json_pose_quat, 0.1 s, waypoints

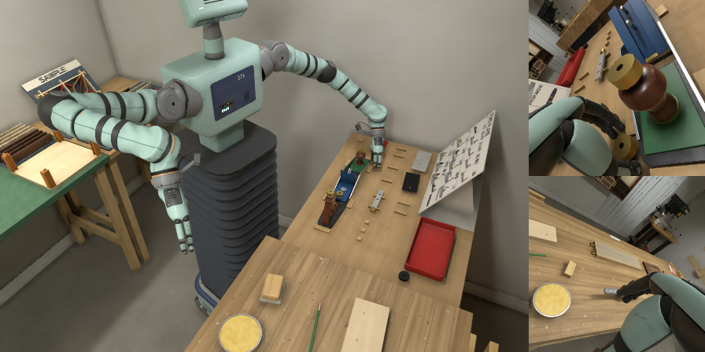R 397 -465 420, 0 0 -100, 87 -50 0, 81, tips 13 -10 103, 18 89 104, 3 90 105. L 339 517 16, 0 -1 -100, -71 71 -1, 38, tips 13 -14 104, 20 -64 105, 5 -64 105. Base. Camera 972 -768 1081, -55 54 -63, 72 69 -5
{"right": {"position": [0.397, -0.465, 0.420], "rotation": [0.001, -0.865, -0.502, -0.002], "gripper": 0.081, "thumb": [0.013, -0.010, 0.103], "index": [0.018, 0.089, 0.104], "middle": [0.003, 0.090, 0.105]}, "left": {"position": [0.339, 0.517, 0.016], "rotation": [0.001, -0.382, 0.924, -0.003], "gripper": 0.038, "thumb": [0.013, -0.014, 0.104], "index": [0.020, -0.064, 0.105], "middle": [0.005, -0.064, 0.105]}, "base": [0.000, 0.000, 0.000]}

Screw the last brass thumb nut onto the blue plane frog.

{"right": {"position": [0.397, -0.466, 0.420], "rotation": [0.001, -0.865, -0.502, -0.003]}, "left": {"rotation": [-0.001, -0.378, 0.926, 0.002], "gripper": 0.030, "thumb": [0.013, -0.019, 0.104], "index": [0.020, -0.060, 0.105], "middle": [0.005, -0.059, 0.105]}, "base": [0.000, -0.001, 0.000]}
